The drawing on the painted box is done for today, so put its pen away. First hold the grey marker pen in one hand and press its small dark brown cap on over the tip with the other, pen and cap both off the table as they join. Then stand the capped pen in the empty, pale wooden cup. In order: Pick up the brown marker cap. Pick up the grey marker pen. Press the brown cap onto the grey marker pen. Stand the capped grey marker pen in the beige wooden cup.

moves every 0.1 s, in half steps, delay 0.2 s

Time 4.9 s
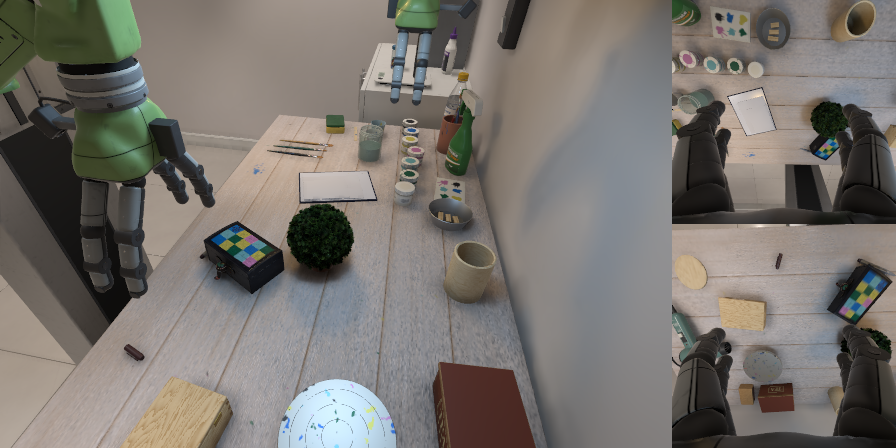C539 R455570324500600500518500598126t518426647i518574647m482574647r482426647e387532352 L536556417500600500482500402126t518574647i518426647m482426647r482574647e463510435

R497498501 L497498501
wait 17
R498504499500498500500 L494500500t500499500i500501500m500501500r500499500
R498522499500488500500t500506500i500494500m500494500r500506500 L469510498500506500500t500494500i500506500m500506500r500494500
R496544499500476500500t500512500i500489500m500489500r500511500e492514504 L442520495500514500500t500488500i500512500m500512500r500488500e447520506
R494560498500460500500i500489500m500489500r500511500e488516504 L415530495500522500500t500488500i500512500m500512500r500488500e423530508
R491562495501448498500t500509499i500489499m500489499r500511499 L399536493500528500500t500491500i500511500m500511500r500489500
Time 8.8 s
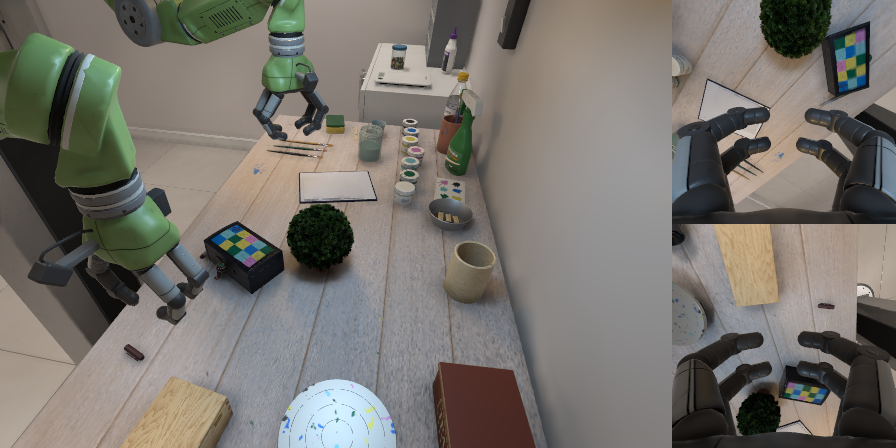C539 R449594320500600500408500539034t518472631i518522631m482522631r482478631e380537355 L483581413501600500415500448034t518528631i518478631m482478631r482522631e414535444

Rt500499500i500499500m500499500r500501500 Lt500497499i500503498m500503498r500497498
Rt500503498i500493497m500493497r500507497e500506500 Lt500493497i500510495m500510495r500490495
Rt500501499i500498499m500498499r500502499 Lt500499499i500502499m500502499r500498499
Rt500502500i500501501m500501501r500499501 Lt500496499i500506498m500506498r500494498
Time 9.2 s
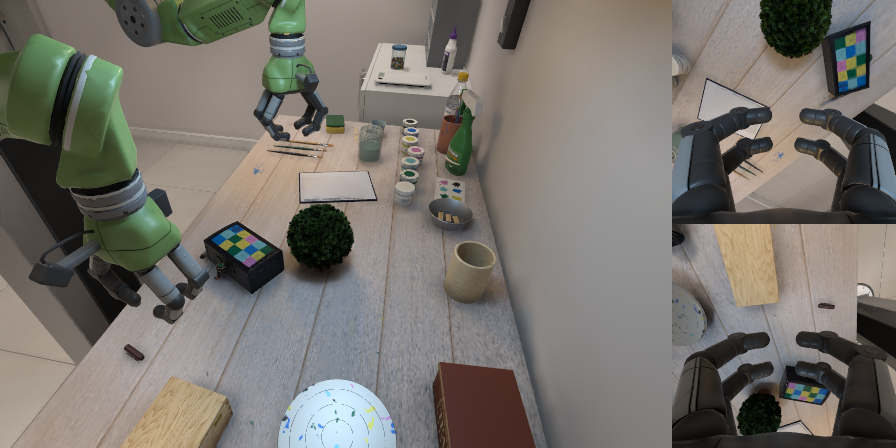C539 R449594320500600500408500540026t518478631i518519630m482519630r482481630e380537355 L482581413500600500415500448025t518522630i518481630m482481630r482519630e414535444

Ri500504502m500504502r500496502 Lt500501502i500494503m500494503r500506503
hold
hold
Re503550499
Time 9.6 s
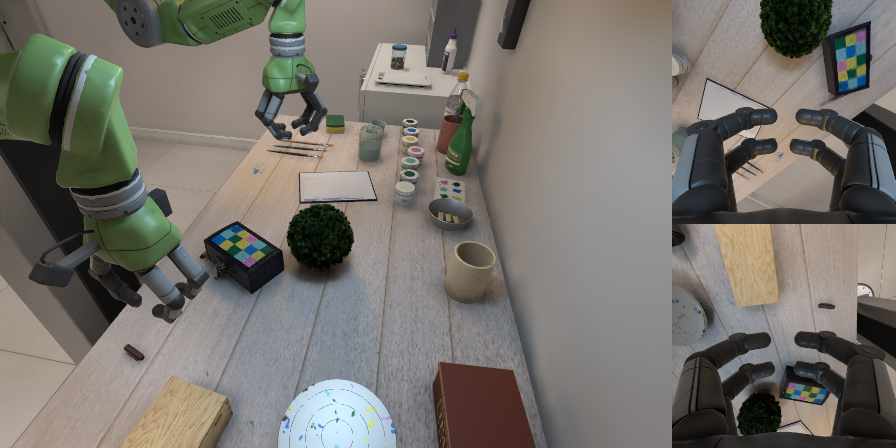C539 R449594320500600500408500540023t518480631i518519631m482519631r482481631e381538355 L483581413500600500415500448019t518519630i518484629m482484629r482516629e414536444

hold
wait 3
R496502501500496500500
R494508500500490500500e497510501
R491514501500484500500
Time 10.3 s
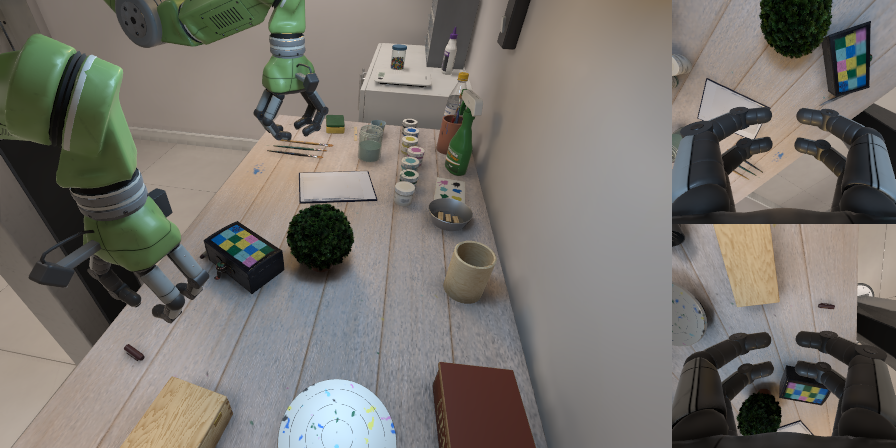C539 R449594320500600500408500540024t518480631i518520631m482520631r482480631e381538355 L483581413500600500415500448024t518520631i518480631m482480631r482520630e414536444

R489520501500476500500
R487522500500468500500
R485526499500464500500
R485526499499460497500
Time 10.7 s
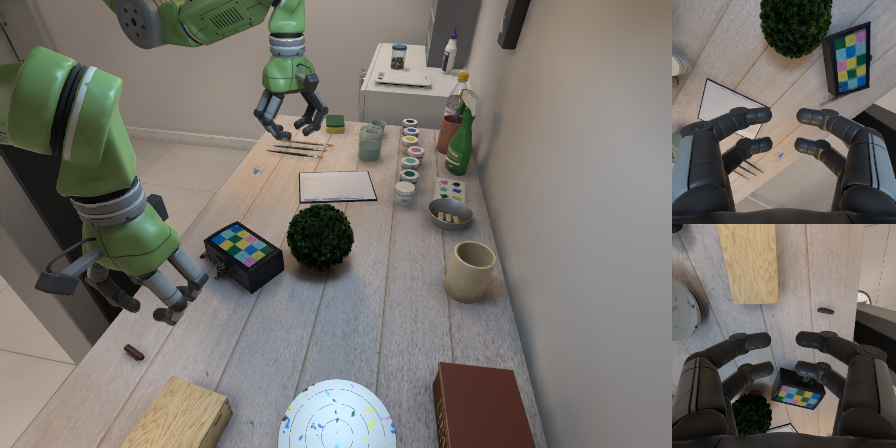C539 R448597320500600501404499529024t518480631i518520631m482520631r482480631e380539355 L483581413500600500415500448024t518520631i518480631m482480631r482520630e414536444

R483524501499458497500
R482520502500460500500
R483514501500462500500
R487510502500466500500
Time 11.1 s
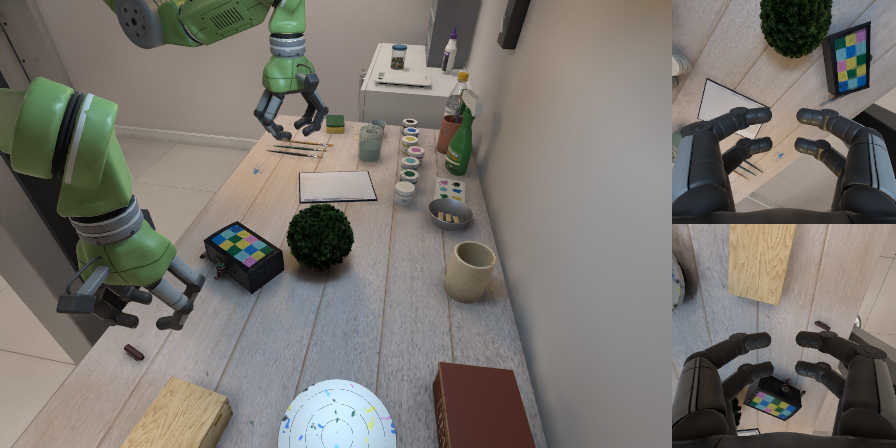C539 R446602320500600500400500506024t518480631i518520631m482520631r482480631e377540357 L483581413500600500415500448024t518520631i518480631m482480631r482520630e414536444

R489506501498470499500
R491504501498478499500
R491500501500486500500
R497500501500500500500
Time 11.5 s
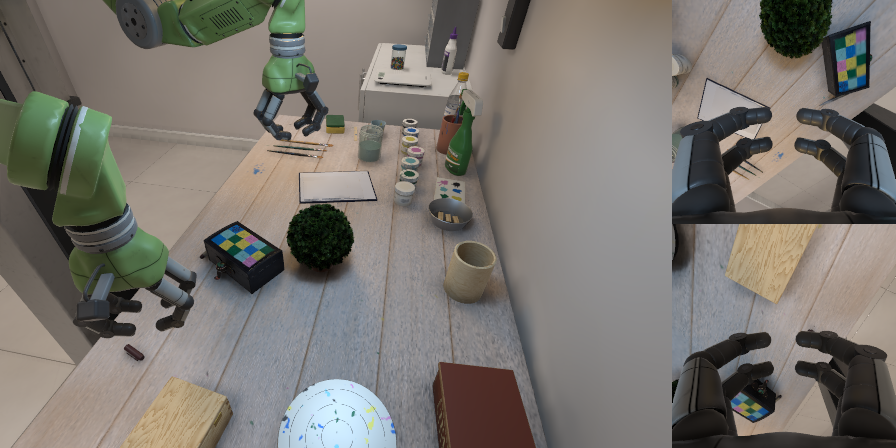C539 R443605320500600500402500480024t518480631i518520631m482520631r482480631e376539358 L483581413500600500415500448024t518520631i518480631m482480631r482520630e414536444

hold
R497500501
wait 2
R515500505 L477516499500508500500
R533500509500498500500 L456534498500516500500
R537498508500490500500 L440548497500526500500
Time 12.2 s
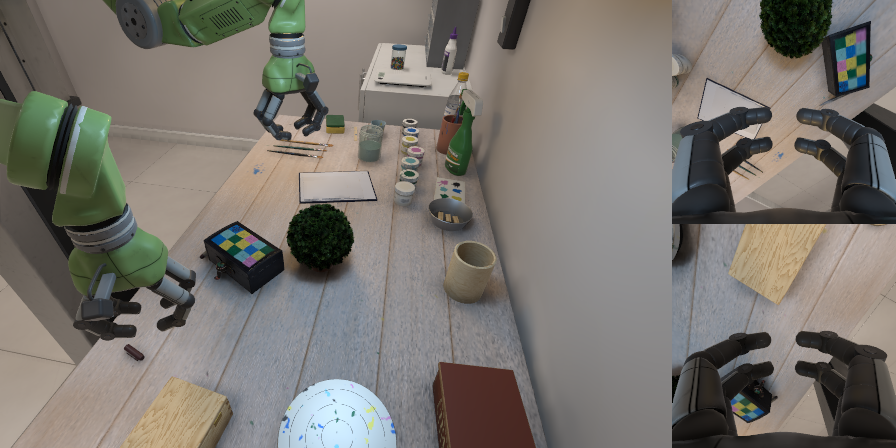C539 R443605320500600500403500475024t518480631i518520631m482520631r482480631e376539358 L483581413500600500415500448024t518520631i518480631m482480631r482520630e414536444

R532500506500482500500 L438548496500532500500
R524500504501476498500 L442548495500536500500
R518500504501474498500 L451544496500536500500
R513500504500472500500 L456542498500536500500
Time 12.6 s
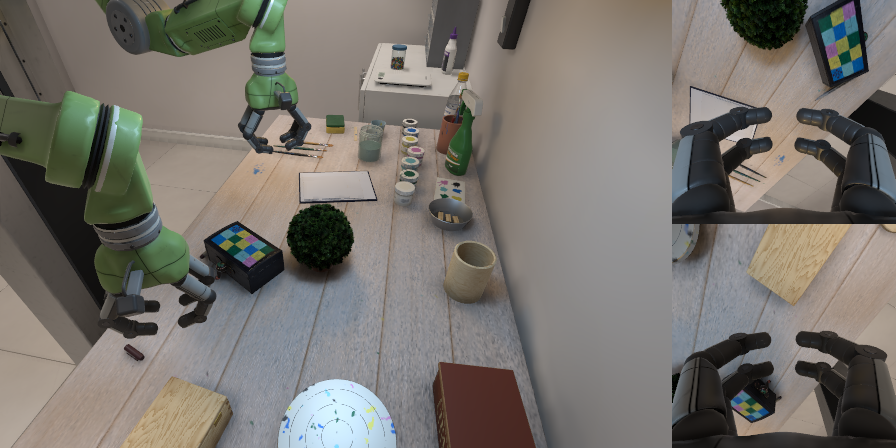C539 R450605321500600499405499468024t518480631i518520631m482520631r482480631e380540355 L473589412500600500407500462024t518520631i518480631m482480631r482520630e406540448

R513500504500472500500 L460538499500536500500
R512500502500472500500 L463538498500538500500
R512500502500472500500 L466536499500538500500
R509500503500472500500 L469536498497536501500
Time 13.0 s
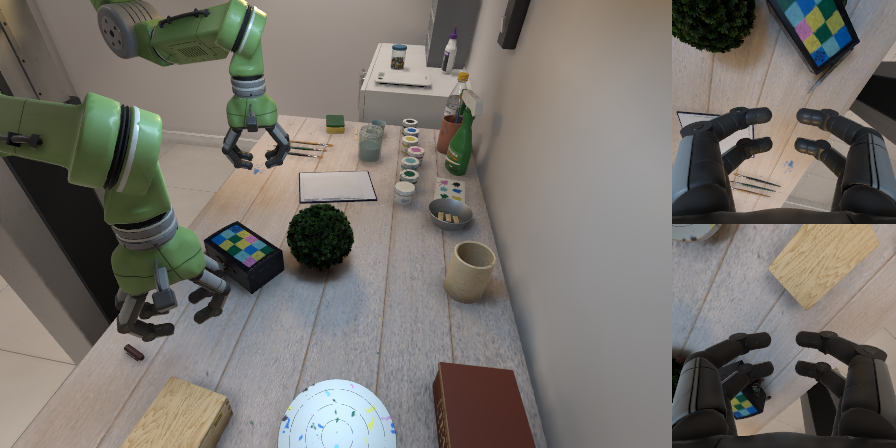C539 R453605322500600500412500453024t518480631i518520631m482520631r482480631e383540353 L464597411500600500401500484024t518520631i518480631m482480631r482520630e399543452

R509500503501472498500 L471534499497536501500
R509502503501472498500 L471536499500536500500
R510502501500472500500 L473536497500536500500
R508502501500474500500 L475538498500536500500
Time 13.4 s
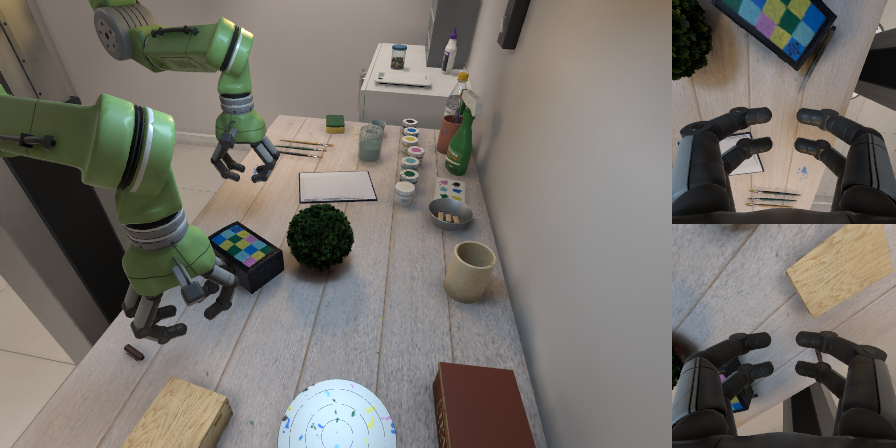C539 R456606322500600500425500434024t518480631i518520631m482520631r482480631e385540352 L457606411500600500401500514024t518520631i518480631m482480631r482520630e394545455

R508502501500476500500 L477540499500536500500
R508500503500478500500 L479544499500532500500
R508500503500480500500 L482546498498526499500
R506502502500484500500 L487544500498516499500
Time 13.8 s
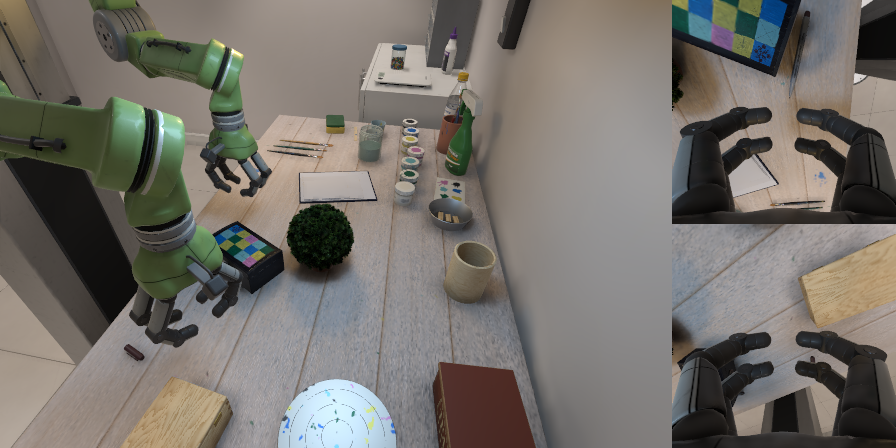C539 R458606322500600500438500421024t518480631i518520631m482520631r482480631e387539352 L452614410500600501408500539024t518520631i518480631m482480631r482520630e392546458

R506502502500488500500 L491540501
L496526501
hold
hold
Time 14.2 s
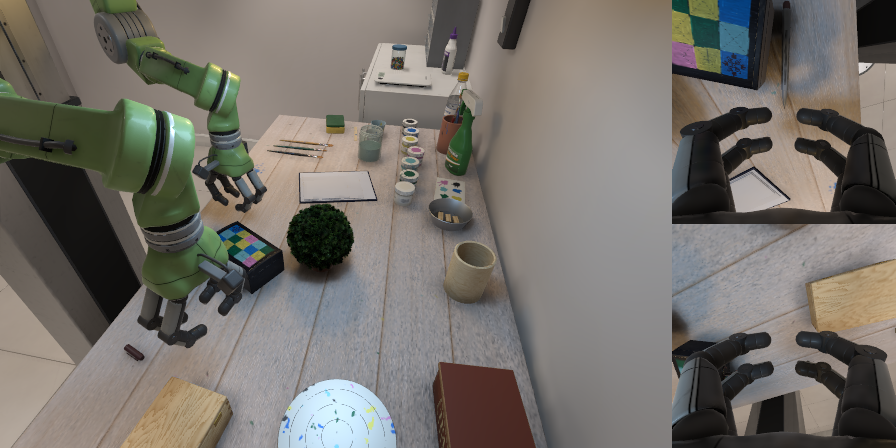C539 R459607323500600500448500415024t518480631i518520631m482520631r482480631e388539351 L450622410500600500413500550024t518520631i518480631m482480631r482520630e391548459

hold
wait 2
R497498501 L497498501
hold
hold
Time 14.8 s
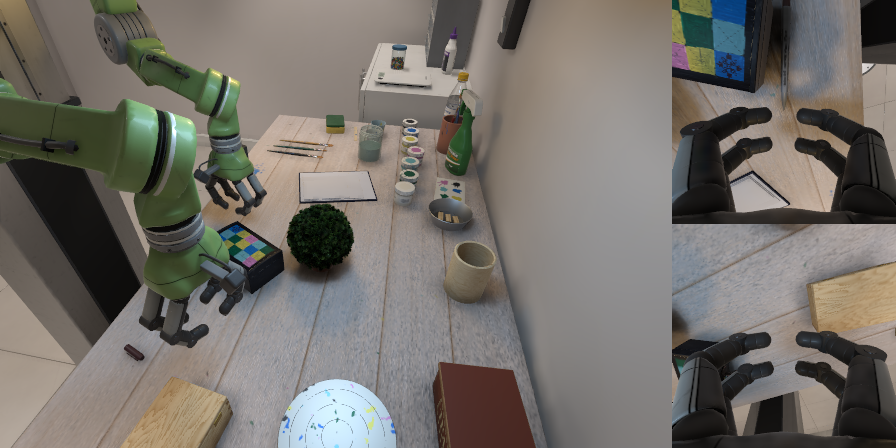C539 R460607323500600500449500414024t518480631i518520631m482520631r482480631e389539351 L450624410500600500413500550024t518520631i518480631m482480631r482520630e391548459

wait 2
Re496518501
Re497530501 Le500498500
hold
Re497534501 Le500506500
hold
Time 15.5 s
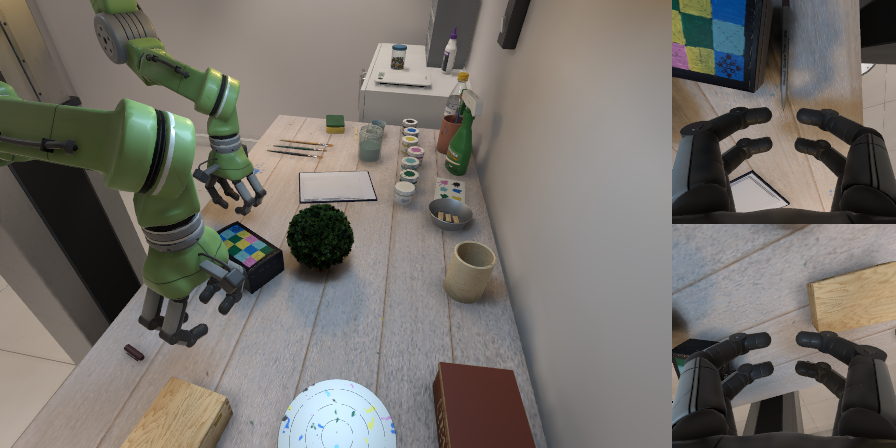C539 R460607323500600500449500414024t518480631i518520631m482520631r482480631e388542351 L449624410500600500413500550024t518520631i518480631m482480631r482520630e391548459

Re497534501
R498498499
Re497532501
Re497532501
Re497532501
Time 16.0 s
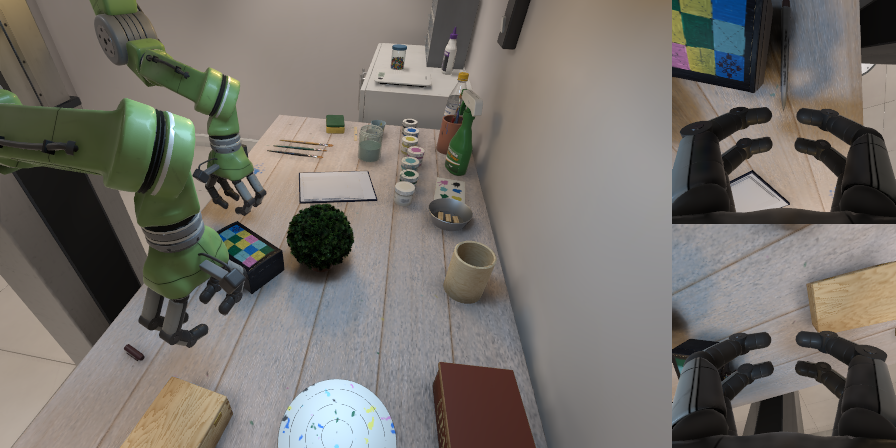C539 R460607323500600500449500414024t518480631i518520631m482520631r482480631e388544351 L449624410500600500413500550024t518520631i518480631m482480631r482520630e391549459

Re497532501
hold
hold
hold
Re500508500
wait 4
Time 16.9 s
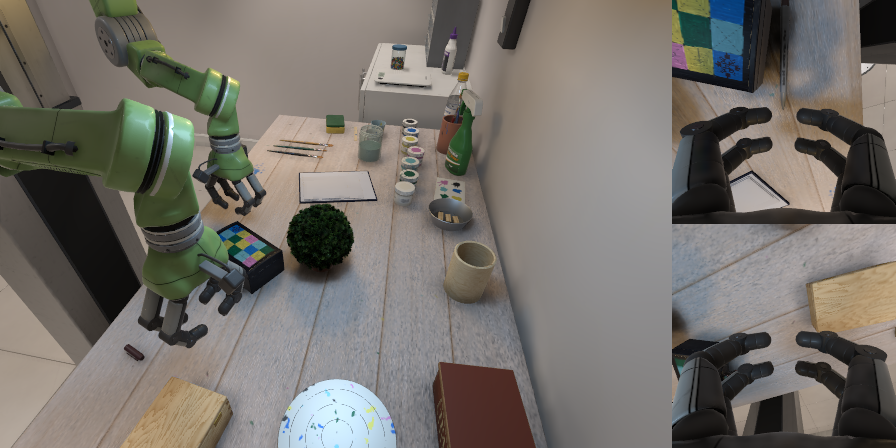C539 R459607323500600500449500414024t518480631i518520631m482520631r482480631e388545351 L449624410500600500413500550024t518520631i518480631m482480631r482520630e391549459

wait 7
Re500510500 Le500498500
hold
R493500502e495516503 Le500498500
R475504504498500499500
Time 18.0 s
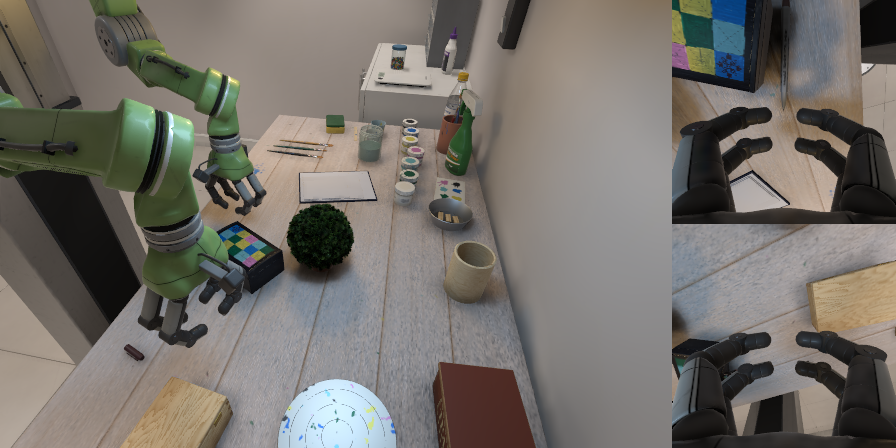C539 R459607323500600500449500414024t518480631i518520631m482520631r482480631e388545351 L449624410500600500413500550024t518520631i518480631m482480631r482520630e391549459

R458510505496500501500
R439516507492500504500
R427522509491500508500
R422528512489500509500
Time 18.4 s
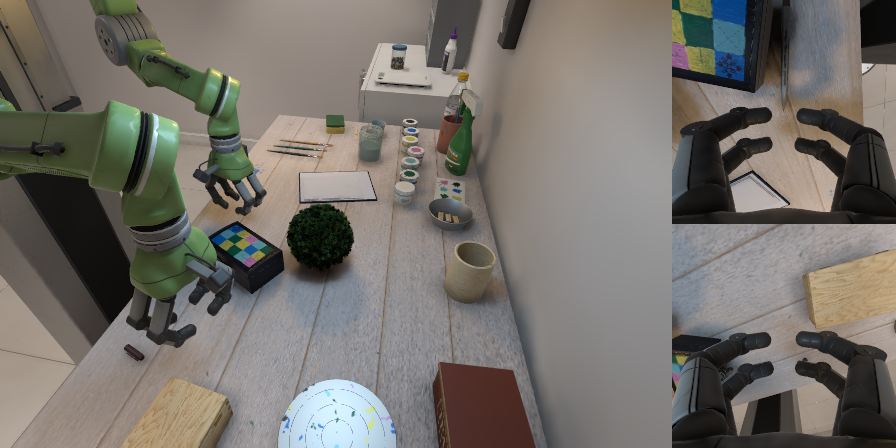C539 R454608323499600498449498414024t518480631i518520631m482520631r482480631e384547353 L450624410500600500413500550024t518520631i518480631m482480631r482520630e391549459

R424532512487500506500
R428538514490500505500
R500500500500500500500
hold
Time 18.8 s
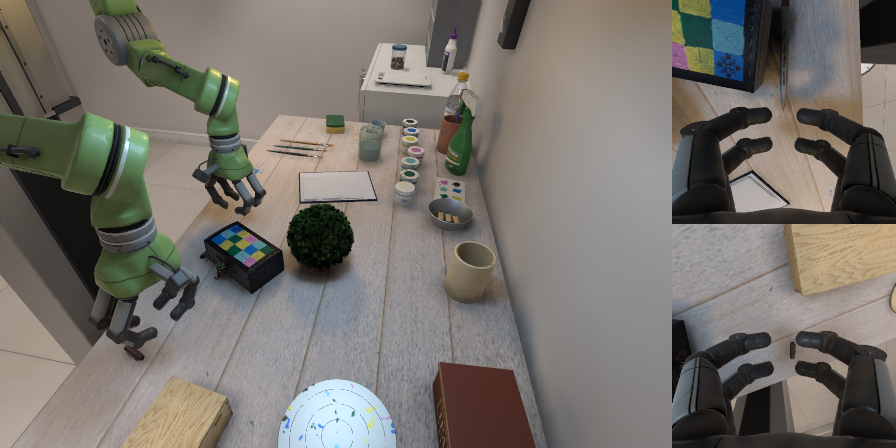C539 R439614325495599490449489415024t518480631i518520631m482520631r482480631e372547358 L449624410500600500413500550024t518520631i518480631m482480631r482520630e391549459

hold
hold
hold
R497500501 L497500501
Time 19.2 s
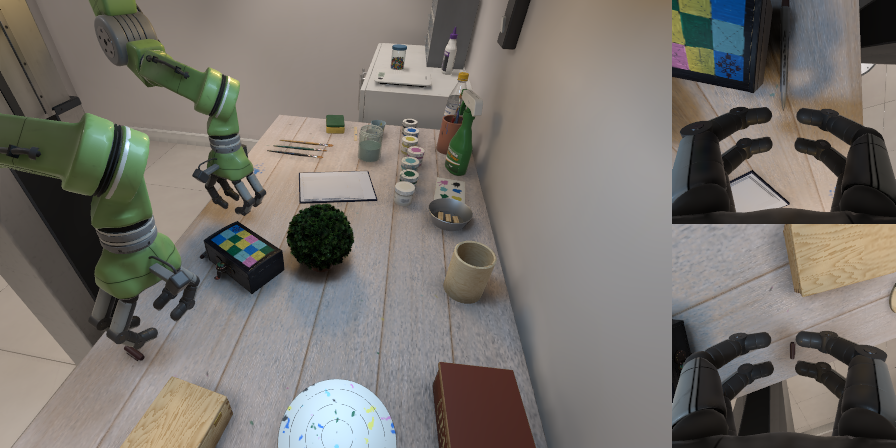C539 R440613325495599491449490414024t518480631i518520631m482520631r482480631e372547358 L449624410500600500413500550024t518520631i518480631m482480631r482520630e391549459

R495516496 L497508501
R493534489502500501500 L499518502
R489544488504500501500 L499524502
R487544489504500499500 L499528502
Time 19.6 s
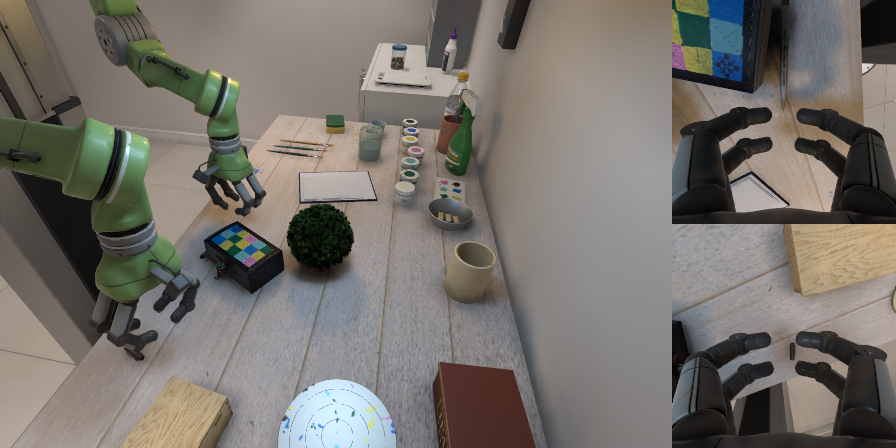C539 R440616324495599491449490414024t518480631i518520631m482520631r482480631e372547358 L449625410500600500413500550024t518520631i518480631m482480631r482520630e391549459

R479542495504500499500 L499530502
R473540499 L499528502
R472538503504500501500 L497528501
R468536506 L497528501
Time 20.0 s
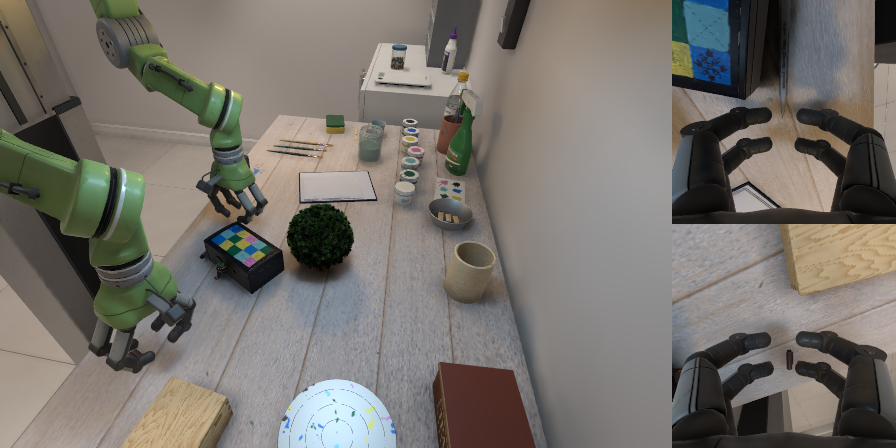C539 R437624323494600494449492414024t518480631i518520631m482520631r482480631e372549358 L449630411500600500413500550024t518520631i518480631m482480631r482520630e392550458

R465534509502500501500 L499524502
R464532513 L500520500
R466532514 L498518499
R468532514 L497514501
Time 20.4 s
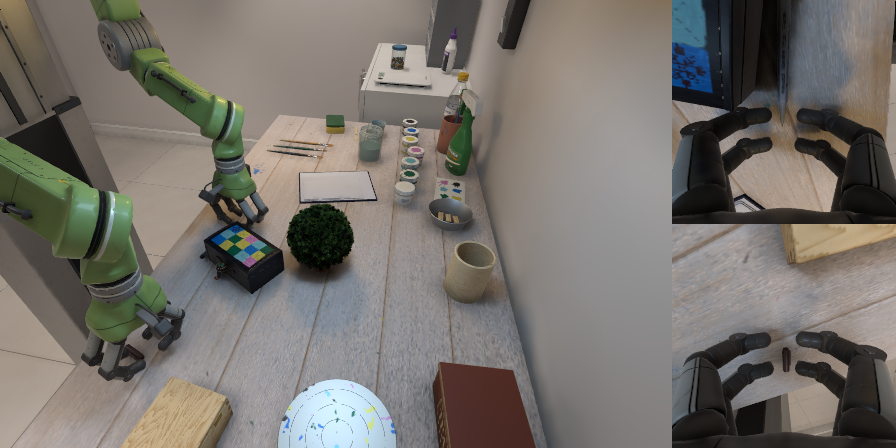C539 R431631324493600497449494414024t518480631i518520631m482520631r482480631e369549361 L449636411500600500413500550024t518520631i518480631m482480631r482520630e393551458

R473528512 L499510502
R480522508 L500506500
R490512505 L500506500500498500500
hold
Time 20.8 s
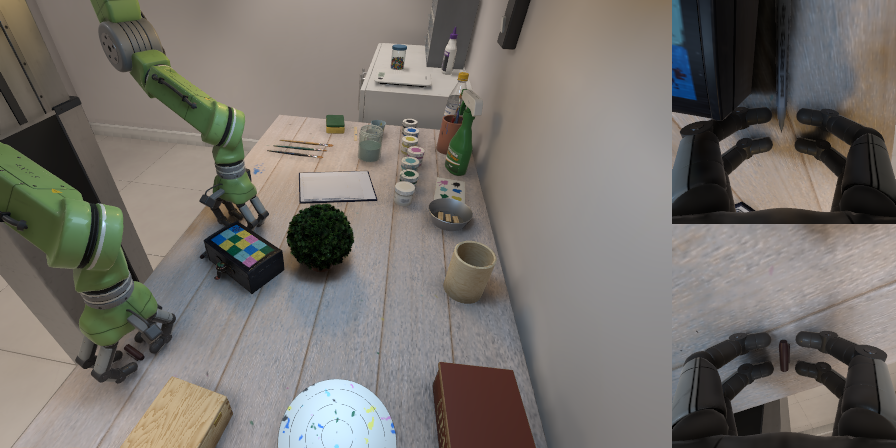C539 R424638326493600497449494414024t518480631i518520631m482520631r482480631e365549363 L449639411500600500413500550024t518520630i518480630m482480630r482520630e393551457

R497504501
Lm500500501r500500501
Rt500503501i500497500m500497500r500503500 Lt500496501i500502501m500502501r500498501
Rt500505501i500495500m500495500r500505500 Lt500494501i500504501m500504501r500496501
Ri500495500m500495500 L497504501t500495500i500504500m500505500
R498498499i500495500m500495500r500505500 L494502504t500497500i500505500m500505500r500495500
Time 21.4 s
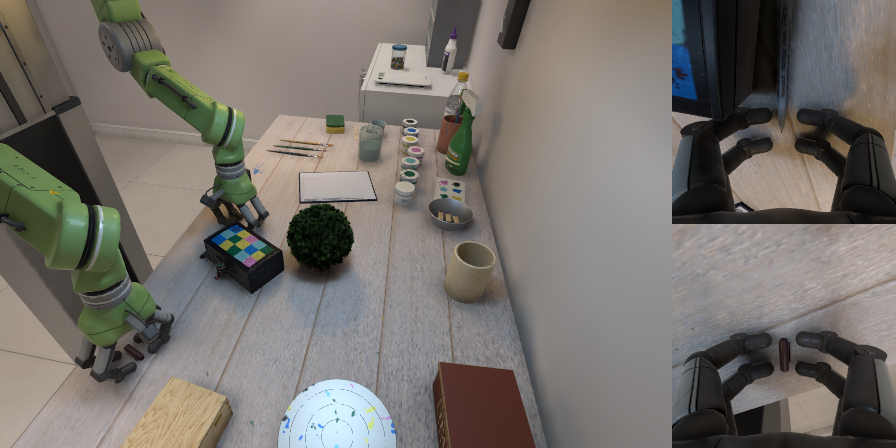C539 R424639327494600497449494414022t518481629i518519631m482519631r482481630e365549364 L449639411500600500413500549023t518519630i518481630m482481630r482520630e393552457

R503490497t500502501i500495500m500495500r500505500 L488498511t500498500i500505500m500505500r500495500
R522474486i500495500m500495500r500505500 L475496519i500505500m500504500r500495500
R545460473t500503500i500495500m500495500r500505500 L463496528t500498500i500505500m500505500r500495500
R561450464t500503500i500495500m500495500r500505500 L455498533t500497500i500505500m500505500r500495500
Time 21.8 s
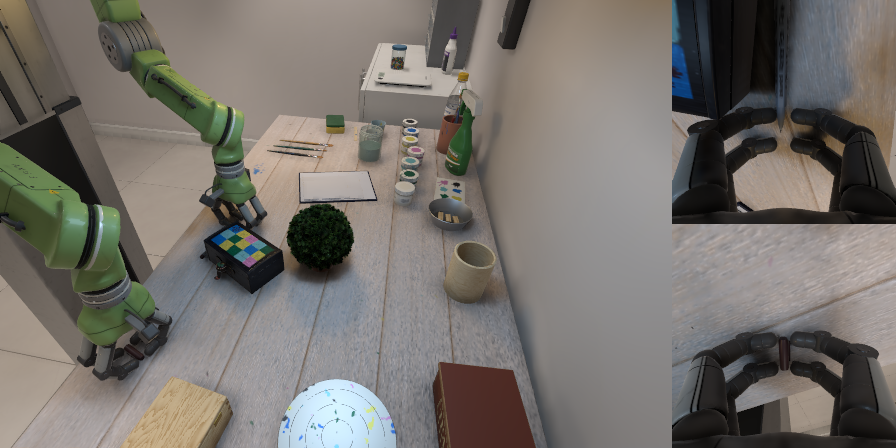C539 R424638327494600497449494414011t518486630i518514631m482514631r482487630e364549364 L448639411500600500413500549012t518514630i518486630m482486630r482515630e392551458

R568448462t500504500i500495500m500495500r500505500 L454500535t500496500i500505500m500505500r500495500
R560454467t500504500i500495500m500495500r500505500 L463502528t500496500i500505500m500505500r500495500
R544466475t500504500 L475504517t500503500i500495500m500495500r500505500
R522480484t500504500 L487502506t500509500i500489500m500489500r500511500
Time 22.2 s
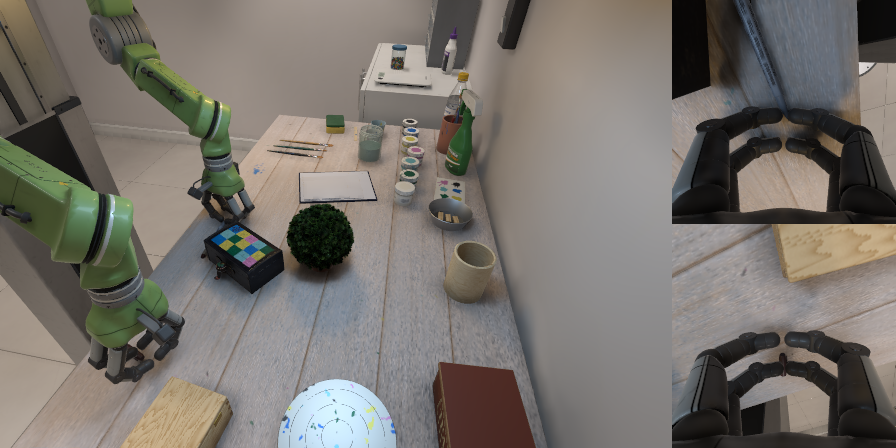C539 R433631321494600496449494414004t518489630i518509631m482509631r482492631e373550359 L441638417500600500413500549005t518511631i518491631m482491630r482510630e385549464

R508492494t500500499i500498499m500497499r500502499 L495500503
Rt500502498i500495497m500494496r500505497 Lt500506500
Rm500494497
hold
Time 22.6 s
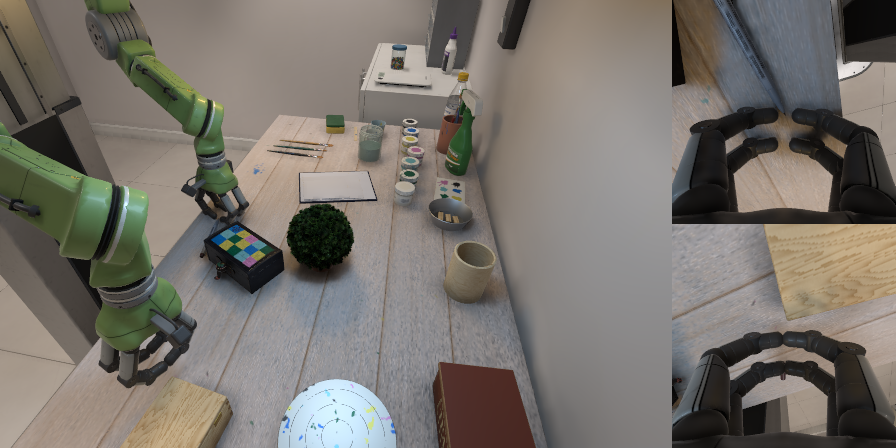C539 R441625317493600497449494414000t518493631i518506632m482507632r482494631e378550356 L437639420500600500413500549016t518516631i518485630m482485630r482516630e383548467

Rt500502499
hold
Rm500496497 L499498497
Rr500504498 L489490484
L480482466
L468482445
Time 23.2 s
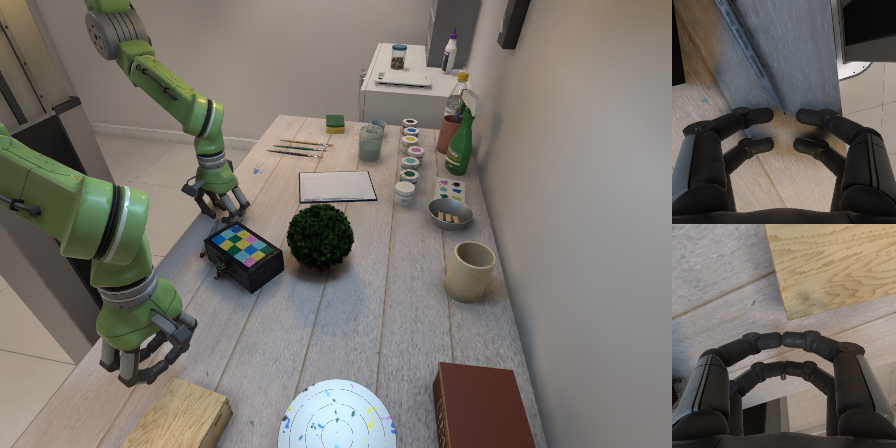C539 R441625317493600497449494414000t518492630i518505631m482506631r482494631e378550356 L437639420500600500413500549021t518519631i518482631m482482631r482519630e383548467

Ri500497498 L460488432
Rt500501499m500497498r500503498 L460494430
L464496437
L470498450
